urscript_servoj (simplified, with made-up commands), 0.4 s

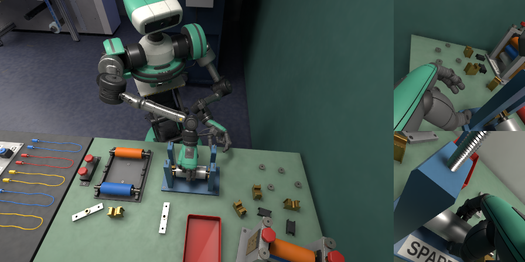R joints 111 13 -114 70 70 -75 90, 654 -69 74, -1 -4 -100, 88 -47 1, 40, tips 16 20 124, 24 76 126, 6 76 125, -10 43 56, -22 42 51. L joints 41 23 -46 111 -16 -82 129, 612 78 100, 76 -42 -50, -49 -87 -1, 38, tips 15 -21 124, 23 -73 125, 7 -73 125, -10 -40 66, -21 -39 60. Torso joints 230. Base. Camera 1024 -222 849, -57 27 -78, 41 91 1
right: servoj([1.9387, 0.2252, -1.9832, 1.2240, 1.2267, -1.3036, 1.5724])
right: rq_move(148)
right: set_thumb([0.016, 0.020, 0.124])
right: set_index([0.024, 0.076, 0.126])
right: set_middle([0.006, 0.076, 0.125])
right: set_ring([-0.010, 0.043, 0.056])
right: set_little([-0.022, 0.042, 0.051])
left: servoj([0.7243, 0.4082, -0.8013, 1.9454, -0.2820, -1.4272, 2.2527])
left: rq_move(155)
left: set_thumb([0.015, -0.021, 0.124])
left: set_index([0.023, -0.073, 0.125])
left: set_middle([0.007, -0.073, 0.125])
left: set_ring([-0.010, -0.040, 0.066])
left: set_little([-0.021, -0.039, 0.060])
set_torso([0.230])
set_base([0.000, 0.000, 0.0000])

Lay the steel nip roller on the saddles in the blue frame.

right: servoj([1.9729, 0.2244, -1.9576, 1.2083, 1.2620, -1.3397, 1.5254])
right: rq_move(138)
right: set_thumb([0.016, 0.018, 0.124])
right: set_index([0.024, 0.078, 0.126])
right: set_middle([0.006, 0.078, 0.125])
right: set_ring([-0.011, 0.042, 0.056])
right: set_little([-0.021, 0.041, 0.052])
left: servoj([0.8062, 0.4148, -0.7611, 1.7299, -0.1931, -1.2995, 2.2231])
left: rq_move(140)
left: set_thumb([0.015, -0.018, 0.124])
left: set_index([0.024, -0.076, 0.125])
left: set_middle([0.007, -0.076, 0.125])
set_torso([0.232])
set_base([0.000, 0.000, 0.0002])
